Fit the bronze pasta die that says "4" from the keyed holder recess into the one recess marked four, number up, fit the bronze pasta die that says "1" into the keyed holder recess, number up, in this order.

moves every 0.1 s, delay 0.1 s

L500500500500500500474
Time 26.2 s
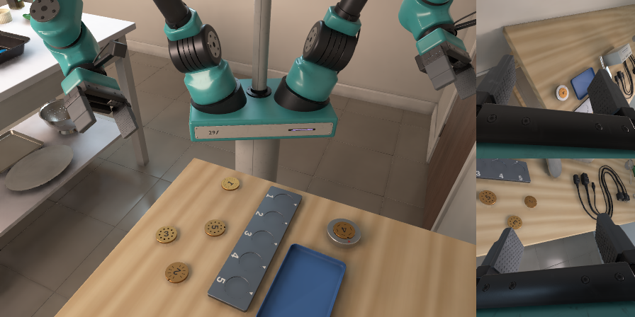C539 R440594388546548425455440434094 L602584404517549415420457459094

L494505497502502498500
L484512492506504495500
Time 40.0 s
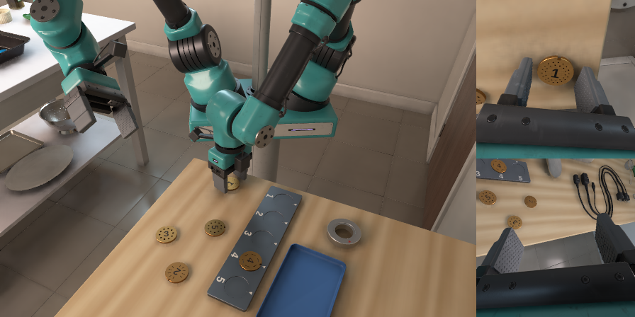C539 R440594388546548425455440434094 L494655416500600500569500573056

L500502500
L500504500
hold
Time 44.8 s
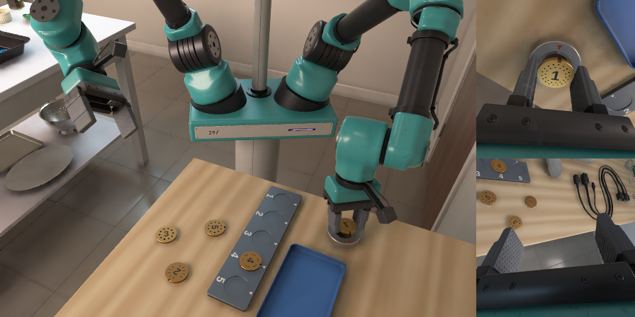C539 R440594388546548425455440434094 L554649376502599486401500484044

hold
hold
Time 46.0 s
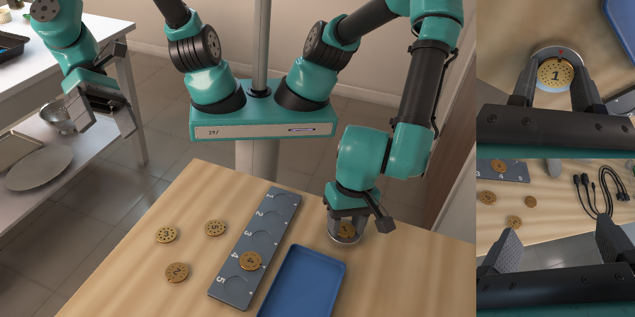C539 R440594388546548425455440434094 L554652377501600493401500484044

hold
L500501500501500501500
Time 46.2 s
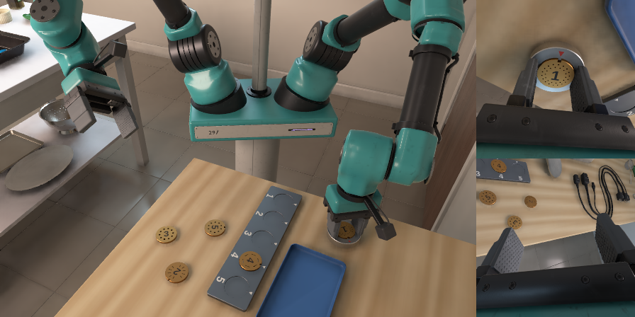C539 R440594388546548425455440434094 L554652377501600500401501484044

hold
hold
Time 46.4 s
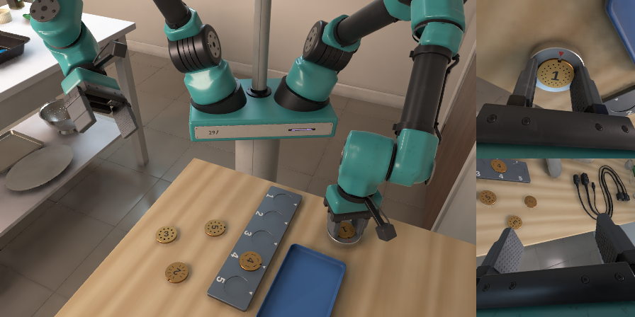C539 R440594388546548425455440434094 L554652377500600500401500484044

L500502500500500500510
L500502500500500500509
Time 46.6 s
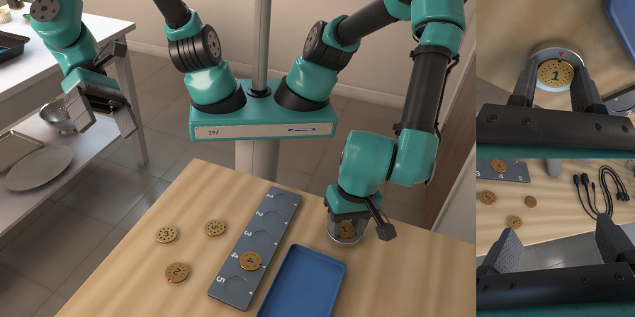C539 R440594388546548425455440434094 L554652377500600500401500484047

hold
L500501500
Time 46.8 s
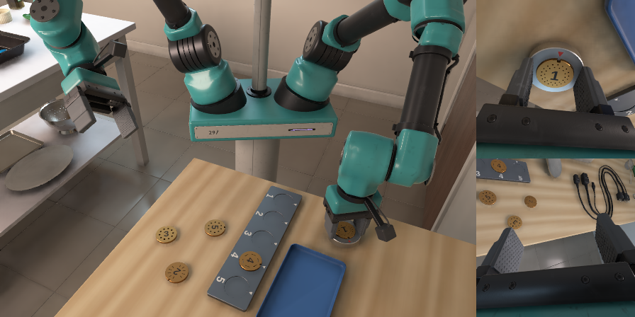C539 R440594388546548425455440434094 L554652377500600500401500484053

hold
L500501500
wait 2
L500490501
L500478503
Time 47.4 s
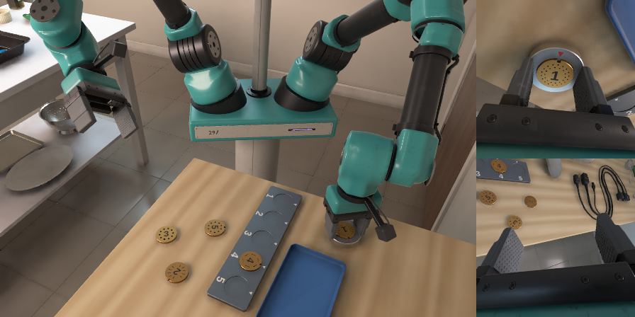C539 R440594388546548425455440434094 L554652377500600500401500484053

L501465509497500501500
L501459516494500501500
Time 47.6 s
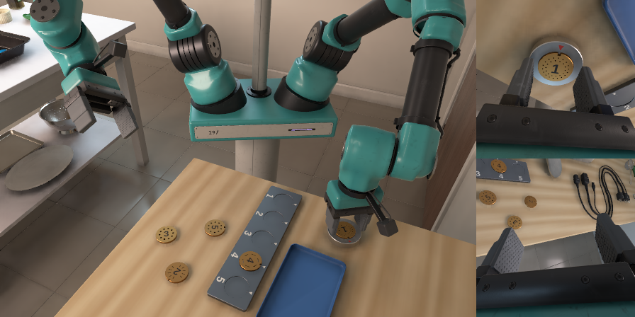C539 R440594388546548425455440434094 L554648377500600500401500484053

L502458524490500501500
L503464530486500501500
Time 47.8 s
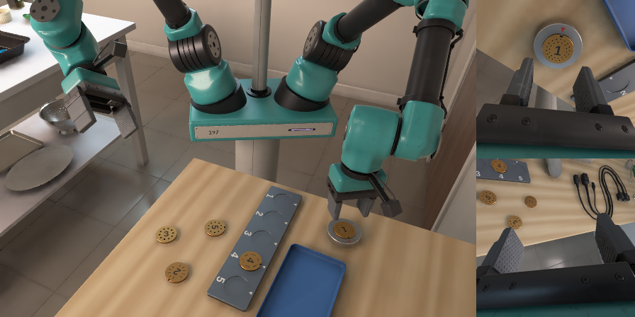C539 R440594388546548425455440434094 L554637382499600493401498484053

L503473530485500501500
L502480529486500502500
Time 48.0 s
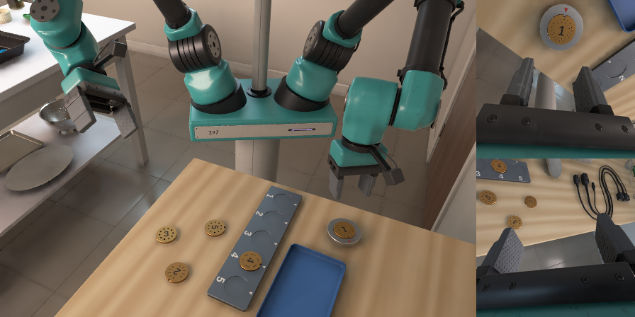C539 R440594388546548425455440434094 L555630389498598482401496484053

L502488522489500502500
L502493515493500501500
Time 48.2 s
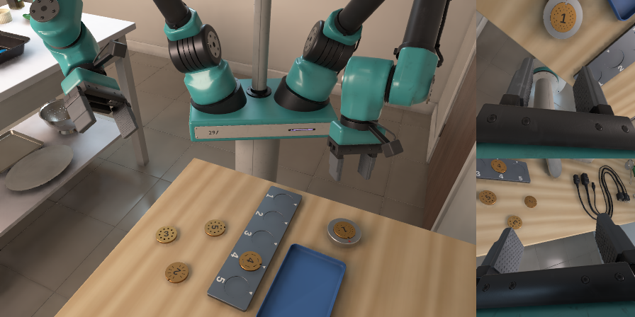C539 R440594388546548425455440434094 L556627393497597474401493485053

L501498508
hold
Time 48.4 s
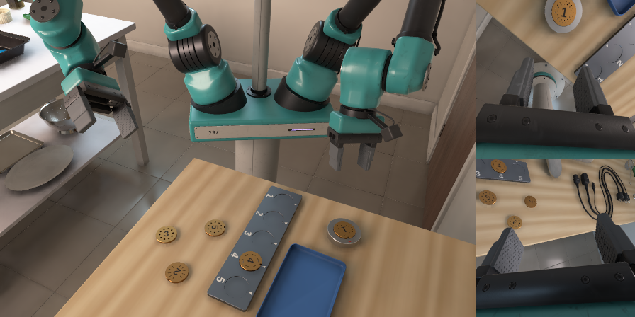C539 R440594388546548425455440434094 L556625397496595468401491485053

hold
hold
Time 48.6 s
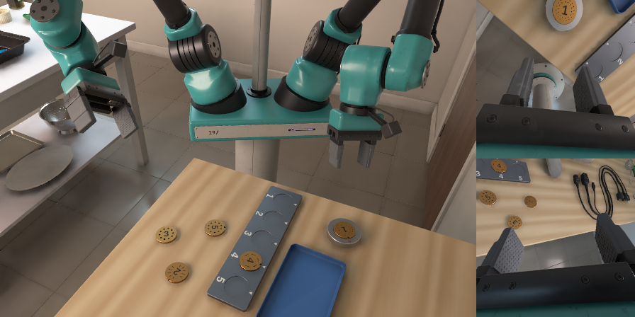C539 R440594388546548425455440434094 L556625397496595468401491485053

hold
hold
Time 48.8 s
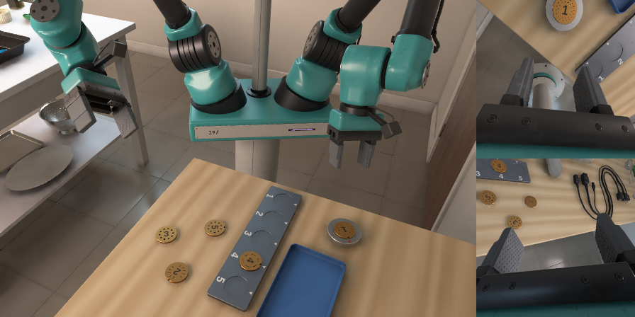C539 R440594388546548425455440434094 L556625397496595468401491485053

hold
hold
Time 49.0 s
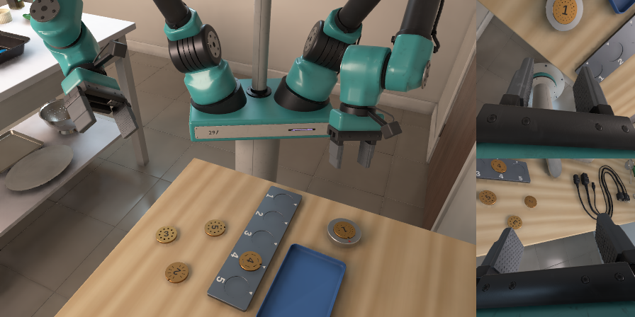C539 R440594388546548425455440434094 L556625397496595468401491485053

hold
hold
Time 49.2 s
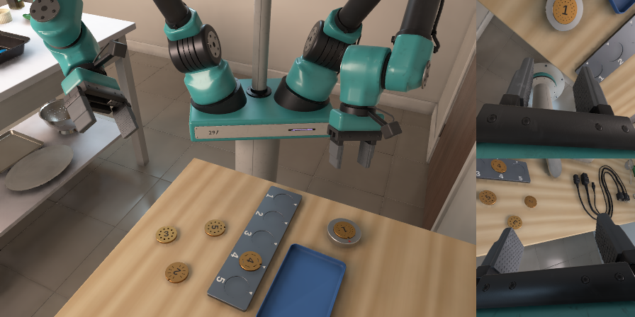C539 R440594388546548425455440434094 L556625397496595468401491485053

done
